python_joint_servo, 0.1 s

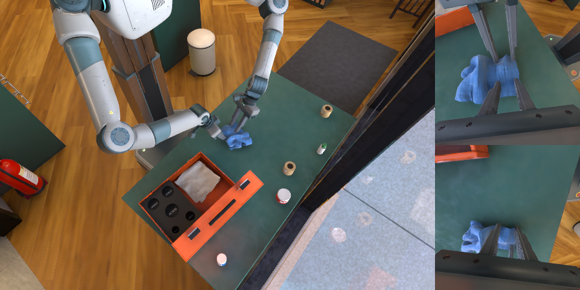R joints 52 29 -100 100 -135 47 12, 484 -14 16, 12 39 -91, -95 31 0, 36. L joints 61 29 -105 87 84 -44 -53, 510 62 17, -12 -39 -91, -95 31 -1, 36. Torso joints 929. Base. Camera 920 -534 1103, -33 37 -87, 76 65 -1
right.servo_j([0.916, 0.505, -1.743, 1.751, -2.350, 0.829, 0.206])
right.gripper.move(0.036)
left.servo_j([1.060, 0.513, -1.828, 1.527, 1.465, -0.775, -0.917])
left.gripper.move(0.036)
torso.move(0.929)
base.move(0.000, 0.000, 0.000)

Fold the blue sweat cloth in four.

right.servo_j([0.914, 0.502, -1.744, 1.743, -2.347, 0.824, 0.202])
left.servo_j([1.055, 0.506, -1.828, 1.511, 1.473, -0.777, -0.927])
